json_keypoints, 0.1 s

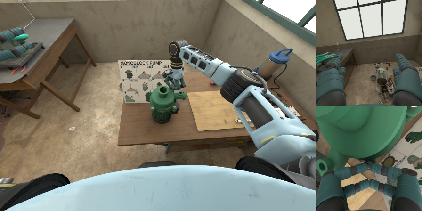R 531 -130 194, -30 1 -95, 80 55 -24, 3, tips 19 -10 110, 19 9 108, -19 6 108, -19 -6 108. L 477 426 527, 100 4 -7, 3 -99 -14, 112, tips 19 66 131, 19 -66 131, -19 -66 131, -19 66 131. Base. Camera 123 -4 675, 53 -4 -85, -8 -100 0
{"right": {"points": [566.1, -132.1, 308.8, 521.4, -136.7, 197.0, 539.7, -124.2, 191.5], "thumb": [18.6, -10.4, 110.2], "index": [18.6, 8.6, 107.9], "middle": [-18.6, 5.5, 107.7], "ring": [-18.6, -5.8, 107.8]}, "left": {"points": [357.8, 421.0, 535.8, 479.4, 360.7, 518.0, 475.4, 491.1, 536.4], "thumb": [18.6, 66.1, 131.0], "index": [18.6, -66.1, 131.0], "middle": [-18.6, -66.1, 131.0], "ring": [-18.6, 66.1, 131.0]}, "base": [0.0, 0.0, 0.000]}

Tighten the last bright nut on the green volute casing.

{"right": {"points": [561.0, -134.9, 309.6, 515.8, -135.9, 198.0, 534.2, -130.5, 192.3], "thumb": [18.6, -9.9, 109.7], "index": [18.6, 8.1, 107.4], "middle": [-18.6, 5.0, 107.2], "ring": [-18.6, -5.3, 107.3]}, "left": {"points": [357.6, 420.9, 536.0, 479.2, 360.6, 518.2, 475.2, 491.0, 536.4], "index": [18.6, -66.2, 131.0], "middle": [-18.6, -66.2, 131.0]}}
